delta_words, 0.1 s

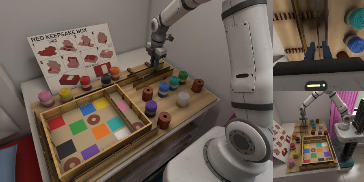R 123 473 724, 0 100 -1, 58 -1 -81, 20. Base. Camera 593, 3 68 73, 100 -5 0

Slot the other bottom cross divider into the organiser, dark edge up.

R right 2 down 25 away 1 cw 1 B500500500
